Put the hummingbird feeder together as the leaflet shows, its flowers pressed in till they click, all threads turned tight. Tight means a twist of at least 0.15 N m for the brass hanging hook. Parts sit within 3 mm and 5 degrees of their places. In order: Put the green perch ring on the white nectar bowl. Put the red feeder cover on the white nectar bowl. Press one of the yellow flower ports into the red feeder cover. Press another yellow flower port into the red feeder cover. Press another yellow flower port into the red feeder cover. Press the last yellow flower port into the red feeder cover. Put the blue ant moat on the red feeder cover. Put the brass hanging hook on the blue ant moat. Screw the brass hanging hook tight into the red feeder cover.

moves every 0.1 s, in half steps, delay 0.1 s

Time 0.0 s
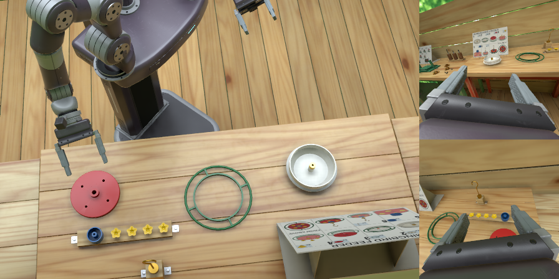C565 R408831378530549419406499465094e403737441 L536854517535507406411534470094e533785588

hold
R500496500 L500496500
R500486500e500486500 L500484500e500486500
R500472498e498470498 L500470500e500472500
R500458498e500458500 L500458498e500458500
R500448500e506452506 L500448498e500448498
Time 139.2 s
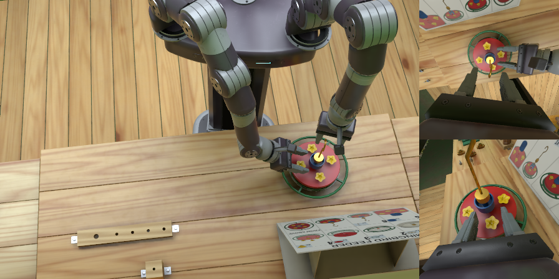C565 R570880402581559499498501400052e508782424 L580840403500600500404500527050e578714413

hold
hold
hold
R500510504498500500500 L496510510502500500484
R500522504 L493522518
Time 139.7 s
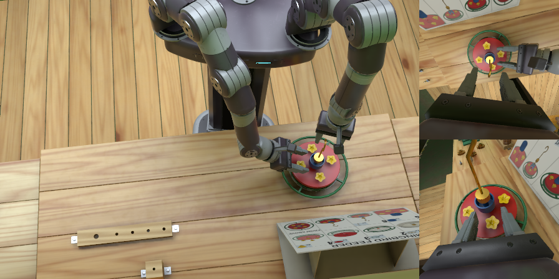C565 R570881402581559499498500400052e508783424 L580841404500600500404500527045e577714413

R498522504 L495528516
R498514502 L496530512
R498510502 L498530506
R498508502 L498526502
R498506500 L498516502
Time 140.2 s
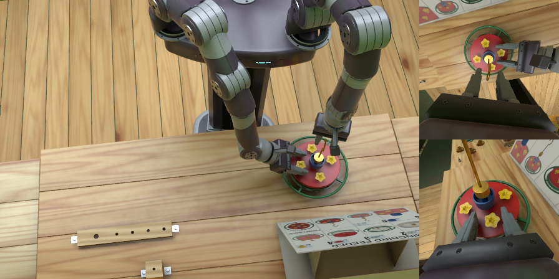C565 R571885403581559499498500400052e508787425 L579849406500600501404500527034e577723414

R498510502 L498504502
hold
L498498502500502500500
hold
R496510506
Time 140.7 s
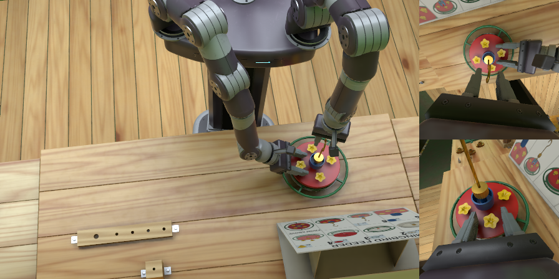C565 R571885402581558498498499400052e507788425 L579850407500600501404500528034e577723414

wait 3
R496512506
hold
hold
L500498498500500498466
L502500496500502498500
R496514508 L502500496500518500500
L500500500500542500500
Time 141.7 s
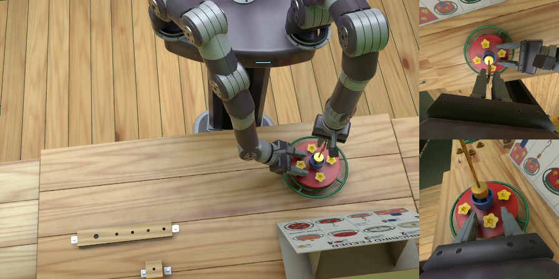C565 R571885402582558498498499400052e507788425 L579850406501600501404500528004e577724414

L498500500500572498500
R496514506 L498500500500596498500
L498500500502608498500
L498500500502610498500
L498500502502610498500
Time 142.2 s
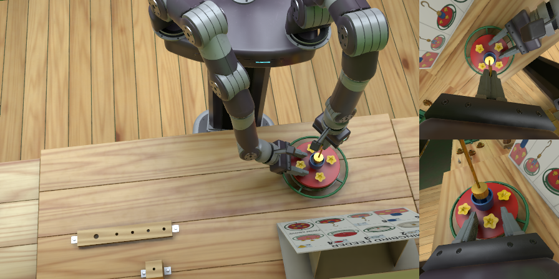C565 R571885402582558498498499400052e507788425 L579850406501600500444501583005e577724414

L500500502502610498500
L500500502504610498500
L498500502504608498500
L498500504502608500500
L498500504502608500500
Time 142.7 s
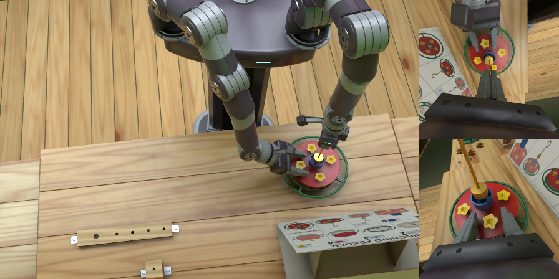C565 R571885402582557498498499400052e507788425 L579850405501600501542499591005e577724413

L498500504502610500500
L498500504502610500500
R496512510 L498500506502608500500
L498500506502608500500
L498500506502610500500
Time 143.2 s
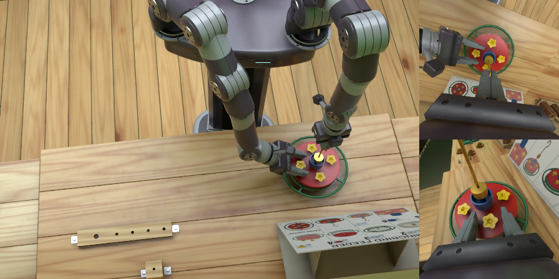C565 R571885402582558498498499400052e507788425 L579850405501600500600499503005e577724413

L498500506502608500500
L500500506502610500500
R496514506 L500500506502610500500
L500500504500608500500e500500488
L500500504500608500500
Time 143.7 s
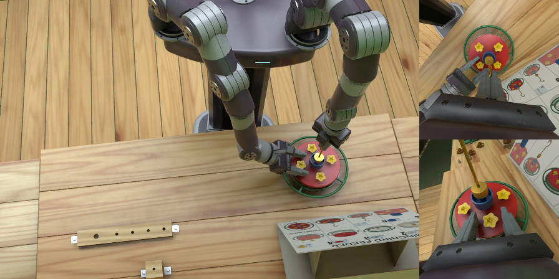C565 R571885402582558498498499400052e507788425 L579850405500600500563500422005e578724413

L500500502500608500500
R496514508 L500500502498610500500
L500500502498610500500
L500500500498610500500
L500500500498610500500
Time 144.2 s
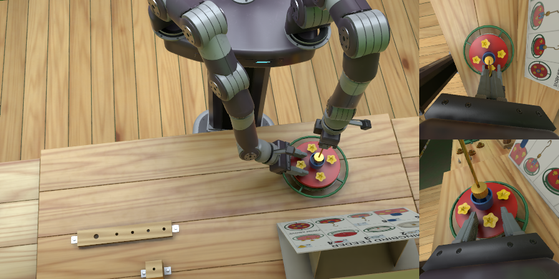C565 R571885402582557498498499400052e507788425 L579850406499600500468500405005e577724414

L500500500498608500500
L500500498498608500500
L500500498498610500500
L498500498496608500500
L498500496496610500500
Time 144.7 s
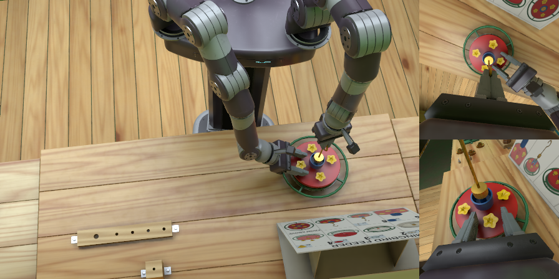C565 R571885402582558498498499400052e507788425 L579850406499600500403499477005e578724414

L498500496496610500500
L496500496496610500500
L496500498498608500500
L496500498498608502500
L496500498498610502500
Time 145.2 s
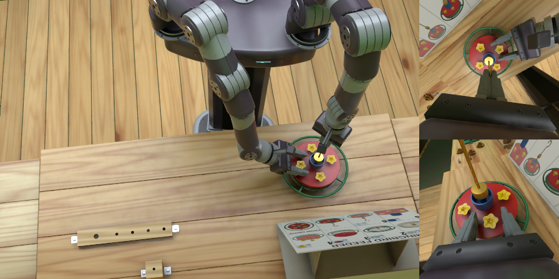C565 R571885402582558498498499400052e507788425 L580850406499600500430499571005e578724414

L496500500498610502500
L494500500498610500500
L494500500498608500500
L496500500498610500500
L496502502498602500500
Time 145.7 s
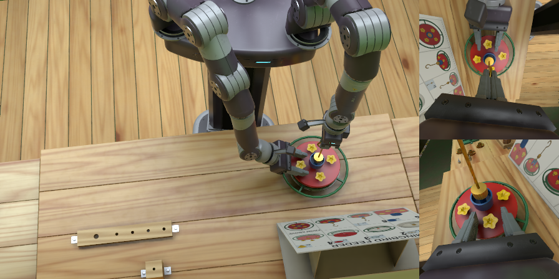C565 R571885402582558498498499400052e507788425 L579850406499600500523501597005e578724415

L496502502498564500500
L498500502500524500500
hold
hold
L498498500500500500500
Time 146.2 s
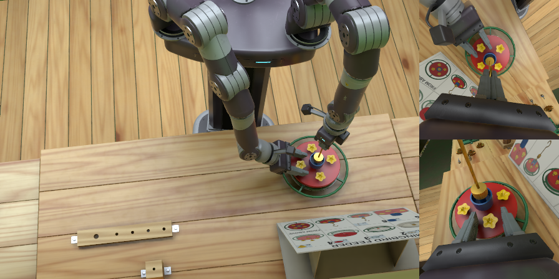C565 R571885402582558498498499400052e507788425 L579851405498600500567501574005e578724416

hold
L498498502
hold
L498498502500500500500
hold
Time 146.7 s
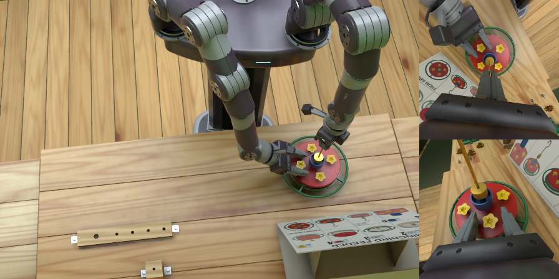C565 R571885402582558498498499400052e507788425 L580851405498600500568501574005e578724416

hold
hold
L498498500500500500540
L498498500500500500540
L498498500500498500540
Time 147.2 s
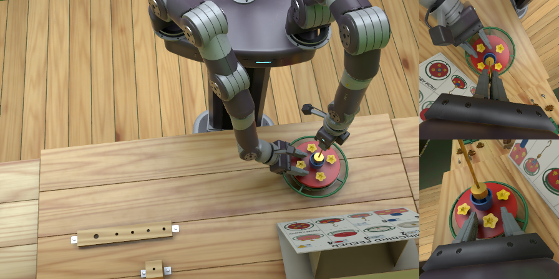C565 R571885402582558498498499400052e507788425 L580851405498600500568501573025e578724416

L498500502500498500515
hold
L500498500
hold
L498500500500468500500
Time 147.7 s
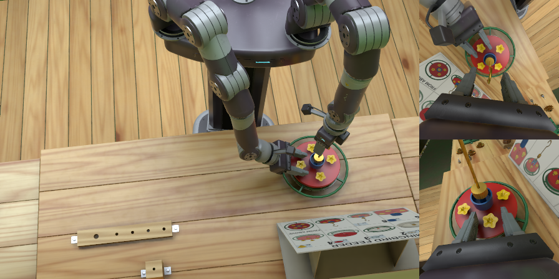C565 R571885402582558498498499400052e507788425 L579850405498600500568501574056e578724416

L498502502500424500500
L498500504500396500500
L498500502502390500500
L498500500502390500500
L498500500502390502500
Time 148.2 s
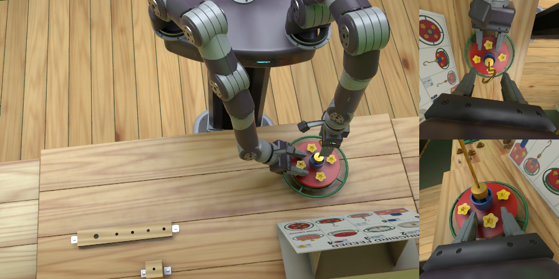C565 R571885402582558498498499400052e507788425 L579851406498600500497500600056e578724416

L500498500500390502500
L500498500502390502500
L500498500502390500500
L498500500502390500500
L498500500502390500500
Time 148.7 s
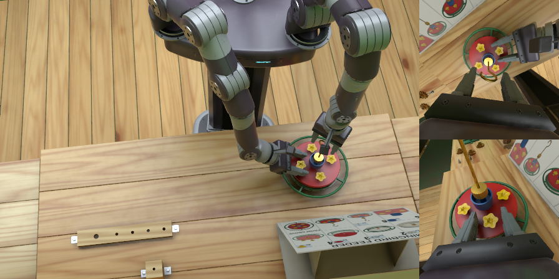C565 R571885402582558498498499400052e507788425 L579851406498600500413499549056e578724415

L498498500502390502500
L500498500502390502500
L500498500502390500500
L500500500502390500500
L498500502502392500500
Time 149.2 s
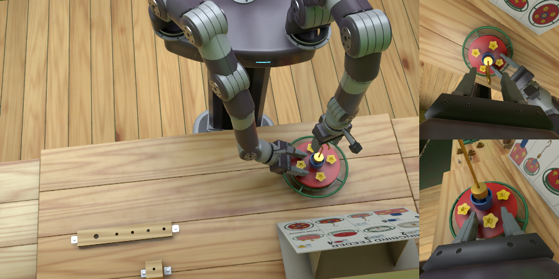C565 R571885402582558498498499400052e507788425 L579851406498600500413498451056e578724414

L498500502502392500500
L500498500502390500500
L500498500502390500500
L500500502502390500500
L498500500502390500500
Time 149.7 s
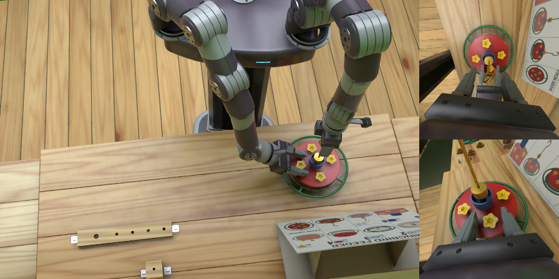C565 R571885402582558498498499400052e507788425 L579851406499600500496500400056e578724413

L498498500500390500500
L500498500500390500500
L500500502500390500500
L500500502502390500500
L500500500502390500500
